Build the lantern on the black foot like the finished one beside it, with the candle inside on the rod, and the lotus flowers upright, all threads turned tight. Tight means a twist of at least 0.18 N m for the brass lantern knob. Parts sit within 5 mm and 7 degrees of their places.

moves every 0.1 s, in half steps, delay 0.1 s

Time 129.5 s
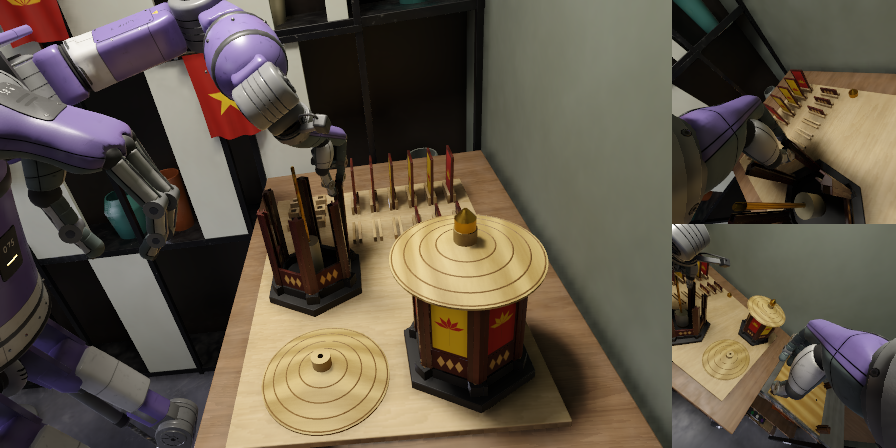C533 R448549331500600500598500518034t515522624i521572625m504571625r488572622e387528267 L484595427502600501452501412003t515468625i516444626m506455563r489457555e436527468

R527528584 L501492502t500501500i499498500
R531534591 L503482503501502502500t500502500i499497500
R531538595e586474552 L513476506501508504500t500504500i499494500m500502503r500502504
R531538597e585472561 L523480513501516504500m500501503r500501505
R531536597 L537496524504524505500t501503499i500496499m500501508r501501505
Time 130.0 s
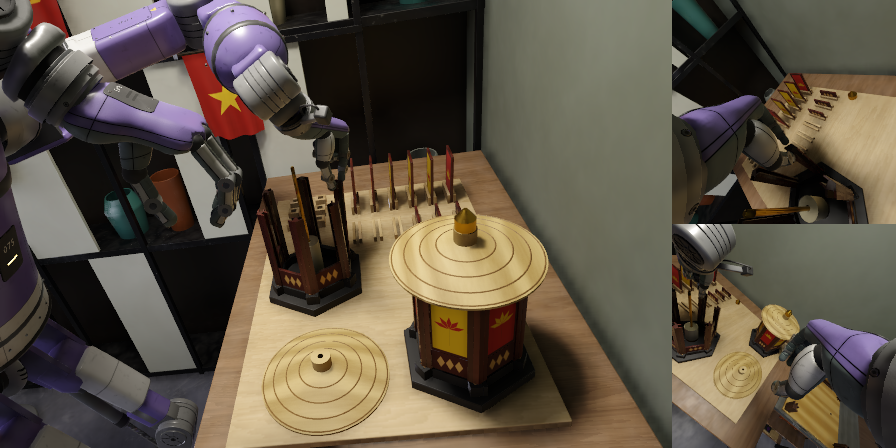C533 R456557355499600499598501517034t515522624i521572625m504571625r488572622e409521279 L486591429499600501447501415012t514474625i515438626m507456565r489458559e435525469

R531536597 L548512531506532506500t502499499r501501506e494500513
R533536596 L556524537507536508500t504492499m500500504e497506509
R535538594 L561532539509536508500t507481498m500500502r500501504e500514506
R533538588 L562542543509536508500t509469498m500500502e501522508
R530530579 L562542543510536505500t511462497e500520506
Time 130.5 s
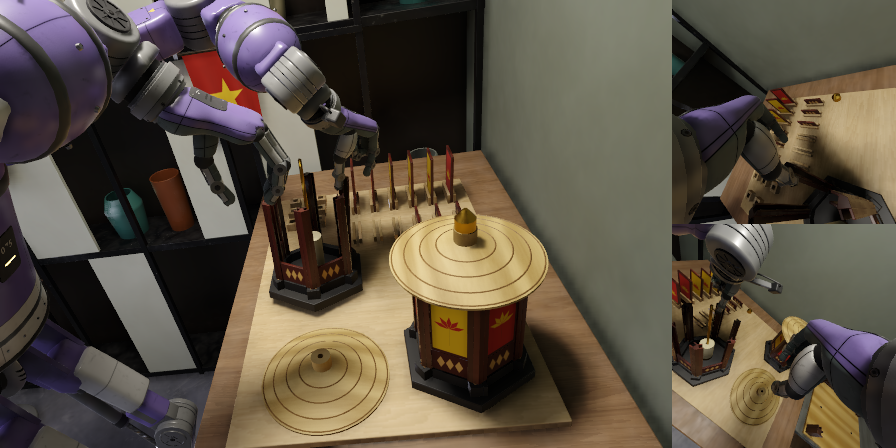C533 R462566377499600499598501518034t515522624i521572625m504571625r488572622e425519296 L496595434493599507425500434035t509497624i516437625m507457571r490460565e434526471

R520524555 L555552541511538503500t511459495m500500502r500500501
R512514532501500497500 L552556536511538503500t511456493
R509508514 L548566533511536503500t511458491
L547568527511538503500t511467491
L543566524511538501500t510477493i500501500
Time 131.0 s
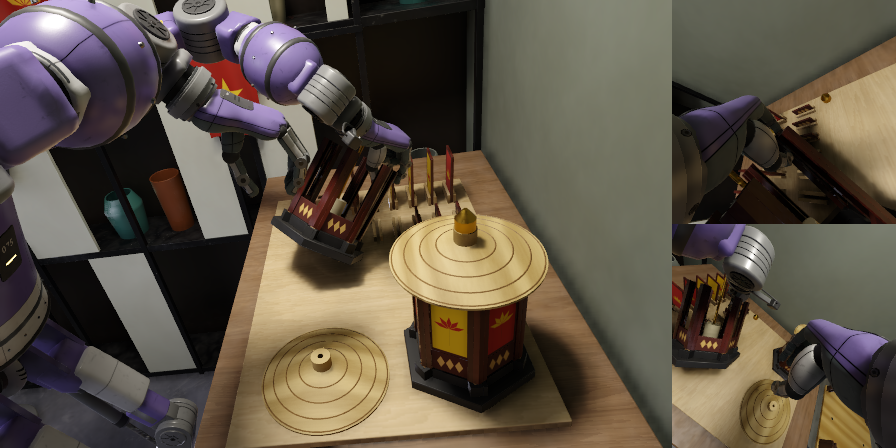C533 R466570388500600500598500517034t515522624i521572625m504571625r488572622e433520308 L508606444492598518407499462006t512466622i516434626m507457574r490460566e435533472

L542564524511538501500t506495499i500508498
L537578524514538498500t504495499i501508498m500500498r500500498e507540489
L536592526517536493500t503494498m500500497r500500497e505544490
L523598524513526487500r500500497
R505502503 L503504503500500500500m500500497r500500497
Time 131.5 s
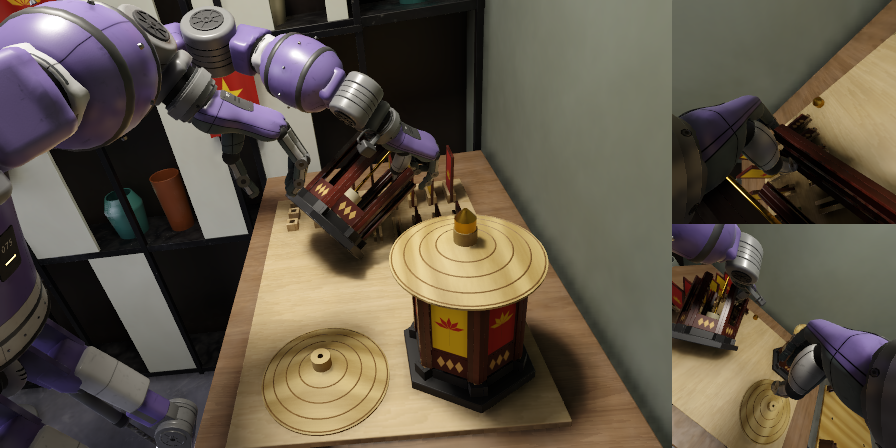C533 R466570387500600500598500517034t515522624i521572625m504571625r488572622e433520307 L523613450496596527400498492020t513485625i517442624m507457571r490460563e438540467

L485496492499496503500t503479497i500503499m500500497r500499498
Lt503486497i500504499r500499498
Lt503492499i499500500m500500498r500499498
Li500502500
Lt502493499i501503499
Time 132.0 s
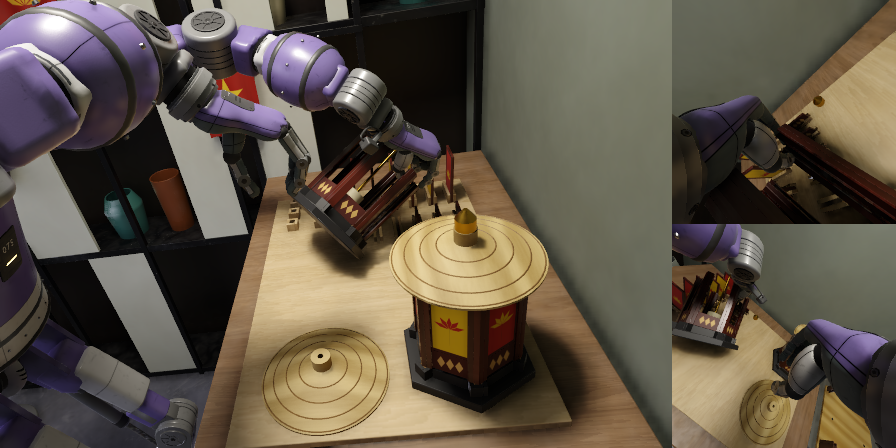C533 R466570388501600500598500518034t515522624i521572625m504571625r488572622e433520307 L521611449492596526401495491007t513472624i516443624m507456568r490458560e437539468

Lt502490498i500503499
L499504498t502492499i499500500m500500501r500500501
L497502497499500498500t502497499i499494501m500500502r500501503
L494498496497500499500t502503500i499489502m499500505r500501505
L491492492497500497500i499489502m499500505r500501505
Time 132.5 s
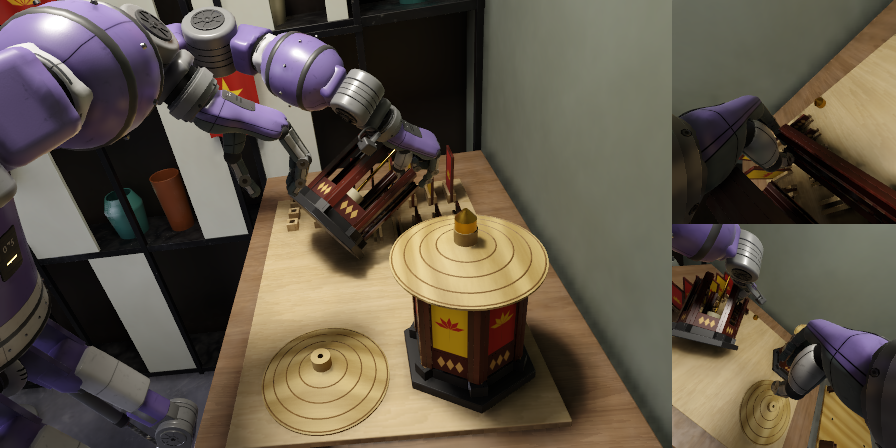C533 R466570388500600500598500517034t515522624i521572625m504571625r488572622e433520307 L520611449493596526401496491007t513471624i516441624m507457569r490459562e437538469

L486488490497500497500t503503500m499500504
L484488488495500497500m500500502
L484488488495500497500t505499501
L482490489495500497500e490484516
L481492487496500499500t506496501
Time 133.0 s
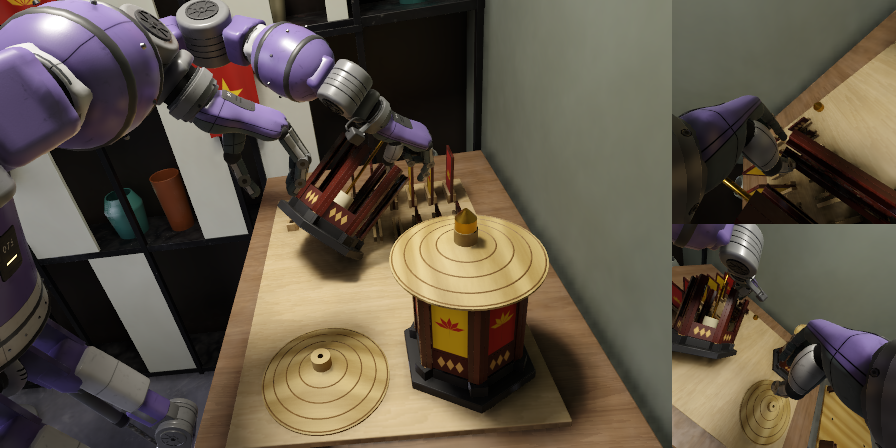C533 R466570387500600500598500518034t515522624i521572625m504571625r488572622e433520307 L517606446496597523400498491020t512479624i515432626m506457574r490460566e435535473

L479492488494500500500t507494500
L479494488493500498500t507491500
L482494489495500497500t507490499
L481496487495500497500t507488499
L481496485495500497500t506486498
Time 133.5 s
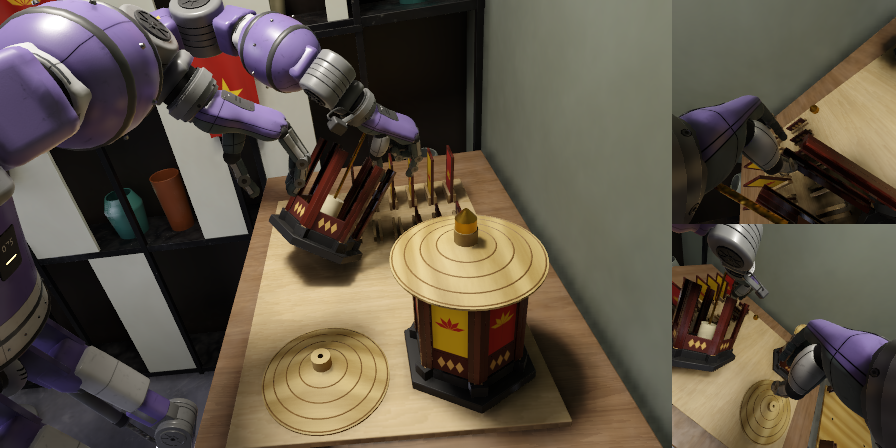C533 R466570388500600500598500518034t515522624i521572625m504571625r488572622e433520307 L511601443497598518400499491022t514482625i515432626m506457574r490460566e432531477

L481498487495500497500t506485498
L484500490495500497500t506484498
L491504492t506483497
L496506495t506482497
Lt506481496
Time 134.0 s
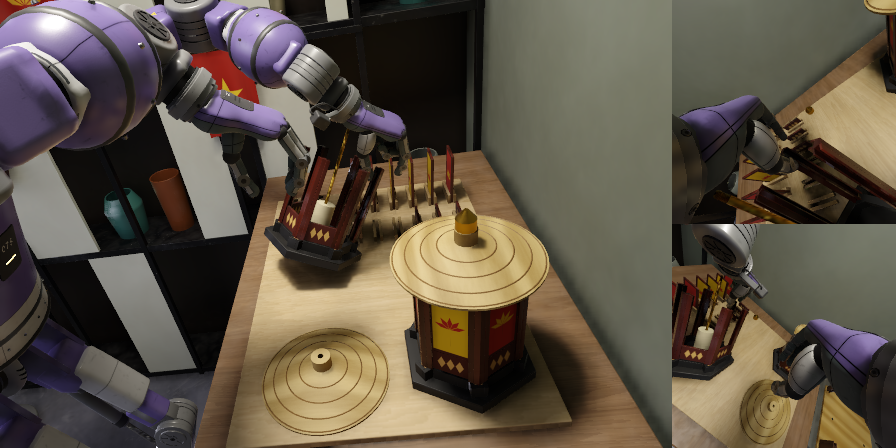C533 R466570388501600500598499518034t515522624i521572625m504571625r488572622e433520307 L506598440498599515400500492022t515481625i515432626m506457574r490460566e429529481

Lt506480496
Lt506479496
Lt505479496
Lt505479495
Lt505479495
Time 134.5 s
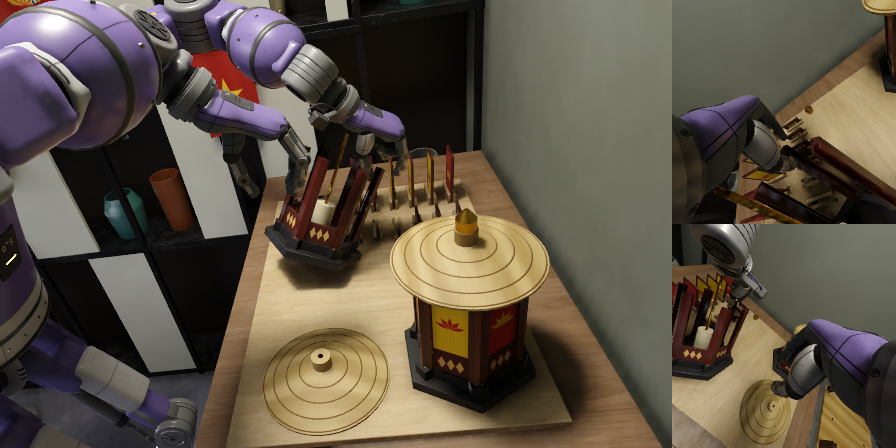C533 R466570388501600500598499517034t515522624i521572625m504571625r488572622e433520307 L506598440498599515400499492018t516477625i515432626m506457574r490460566e429529481

hold
Lt505480495
hold
Lt504480495
L506506498
L503506497497500499500
L498502494
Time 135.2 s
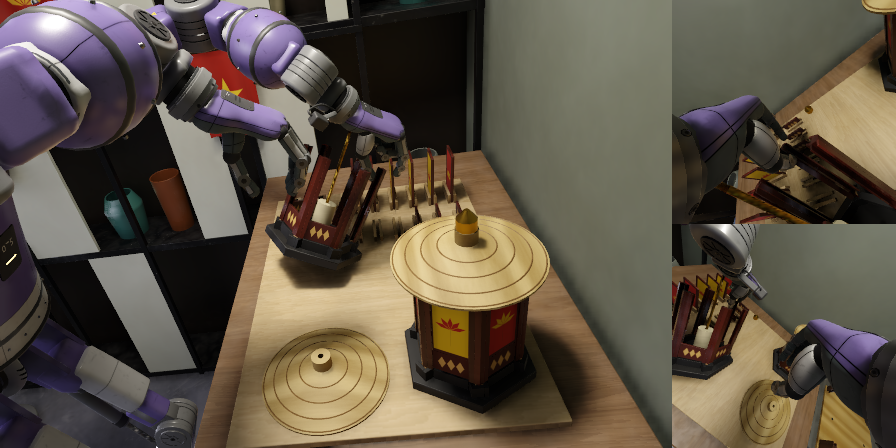C533 R466570388501600500598499518034t515522624i521572625m504571625r488572622e433520308 L505598440498599515400499492015t516475624i515432626m506457574r490460566e429529481

L493500492495498497500
L489500491495498497500e494490506
L486500490493500498500e492492509
L484500488t504482495
L484500488493500498500
